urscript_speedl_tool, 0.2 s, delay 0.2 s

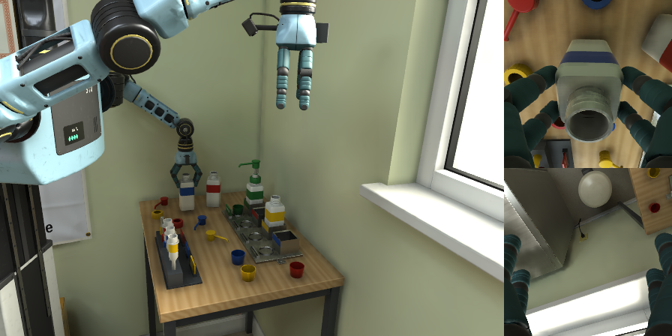R 73 81 670, 0 100 0, 8 0 100, 112, tips 19 -66 131, 19 66 131, -19 66 131, -19 -66 131. L -243 521 1397, 0 100 0, 95 0 30, 50, tips 19 34 130, 19 -32 131, -19 -32 131, -19 34 131. Base. Camera 642, 1 31 95, 100 -4 0

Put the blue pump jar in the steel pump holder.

speedl(in_tool([0.001, -0.002, -0.001, 0.00, 0.00, 0.00]), a=5) # right
rq_move(0) # right
set_thumb([0.000, 0.000, 0.000]) # right
set_index([0.000, 0.000, 0.000]) # right
set_middle([0.000, 0.000, 0.000]) # right
set_ring([0.000, 0.000, 0.000]) # right
speedl(in_tool([-0.267, 0.002, -0.085, 0.00, 0.00, 0.00]), a=5) # left
rq_move(176) # left
set_thumb([0.000, 0.000, 0.000]) # left
set_index([0.000, 0.000, 0.000]) # left
set_middle([0.000, 0.000, 0.000]) # left
set_ring([0.000, 0.000, 0.000]) # left
set_base([0.000, 0.000, 0.00])
